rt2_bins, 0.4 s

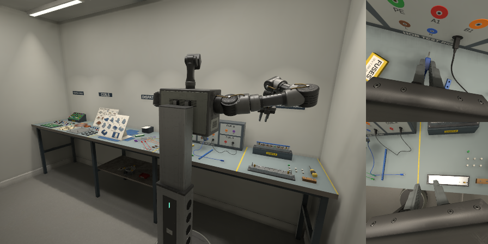R 435 -396 410, 38 20 -91, 34 -94 -6, 30. L 682 165 90, 46 5 -89, 9 -100 -1, 11. Base. Camera -941 -561 659, 83 51 -21, 53 -85 1

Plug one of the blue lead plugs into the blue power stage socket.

0 128 128 128 128 128 128 186 134 128 122 128 128 128 255 128 128 128
